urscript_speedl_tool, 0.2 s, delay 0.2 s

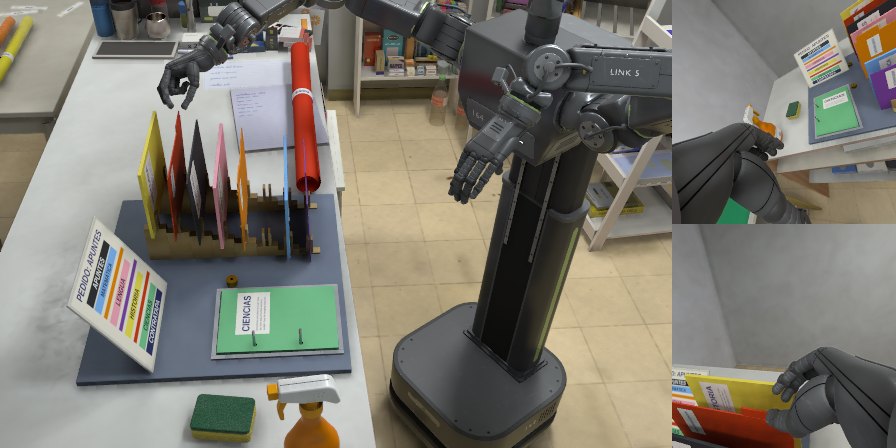R -302 723 1188, -9 67 -73, -99 -9 4, 15, tips 13 26 105, 20 53 106, 6 53 105, -8 34 55, -18 33 50. L 236 683 896, 0 100 0, 80 0 60, 81, tips 13 10 103, 18 -89 104, 3 -90 105, -11 -90 102, -24 -88 86. Base. Camera 990, 1 66 75, 100 -1 0

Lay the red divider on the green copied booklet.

speedl(in_tool([-0.029, -0.009, 0.080, 0.00, 0.00, 0.00]), a=5) # right
rq_move(208) # right
set_thumb([0.000, 0.000, 0.000]) # right
set_index([0.000, 0.000, 0.000]) # right
set_middle([0.000, 0.000, 0.000]) # right
set_ring([0.000, 0.000, 0.000]) # right
set_little([0.000, 0.000, 0.000]) # right
speedl(in_tool([0.000, 0.000, 0.000, 0.00, 0.00, 0.00]), a=5) # left
rq_move(0) # left
set_thumb([0.000, 0.000, 0.000]) # left
set_index([0.000, 0.000, 0.000]) # left
set_middle([0.000, 0.000, 0.000]) # left
set_ring([0.000, 0.000, 0.000]) # left
set_little([0.000, 0.000, 0.000]) # left
set_base([0.000, 0.000, 0.00])
